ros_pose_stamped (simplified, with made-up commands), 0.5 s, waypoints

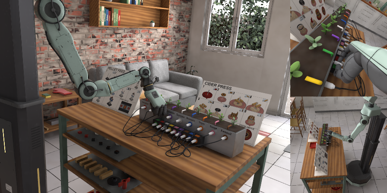R 549 -327 934, 21 10 -97, -32 -93 -17, 0, tips 22 41 128, 25 67 130, 8 54 76, -13 52 67. Base. Camera -738 -1023 1468, 82 50 -28, 54 -84 5
pose: {position: {x: 0.5491, y: -0.3266, z: 0.9341}, orientation: {x: -0.979, y: 0.169, z: -0.096, w: 0.068}}
gripper: {position: 0.0000}
thumb: {thumb_x: 0.0224, thumb_y: 0.0413, thumb_z: 0.1280}
index: {index_x: 0.0246, index_y: 0.0669, index_z: 0.1304}
middle: {middle_x: 0.0083, middle_y: 0.0537, middle_z: 0.0757}
ring: {ring_x: -0.0135, ring_y: 0.0522, ring_z: 0.0670}
base: {forward: 0.0000, left: 0.0000, turn_left: 0.000}

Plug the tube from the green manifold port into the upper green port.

pose: {position: {x: 0.5610, y: -0.3286, z: 0.9348}, orientation: {x: -0.970, y: 0.211, z: -0.098, w: 0.064}}
gripper: {position: 0.0003}
thumb: {thumb_x: 0.0252, thumb_y: 0.0598, thumb_z: 0.1179}
index: {index_x: 0.0286, index_y: 0.0499, index_z: 0.1195}
middle: {middle_x: 0.0082, middle_y: 0.0537, middle_z: 0.0758}
ring: {ring_x: -0.0134, ring_y: 0.0522, ring_z: 0.0671}
base: {forward: 0.0001, left: 0.0000, turn_left: 0.000}
